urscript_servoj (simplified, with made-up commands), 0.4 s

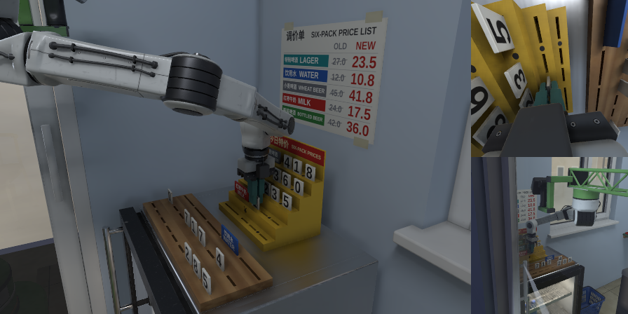R joints 31 82 -111 66 -89 68 -58, 891 43 84, 0 0 -100, -100 -6 0, 10. Torso joints 578. Base. Camera 490 -752 492, 37 88 -30, 92 -40 -1
servoj([0.5445, 1.4253, -1.9307, 1.1505, -1.5570, 1.1811, -1.0054])
rq_move(229)
set_torso([0.578])
set_base([0.000, 0.000, 0.0000])

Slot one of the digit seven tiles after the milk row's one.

servoj([0.5721, 1.4757, -1.9139, 1.2188, -1.5398, 1.2129, -0.9775])
rq_move(228)
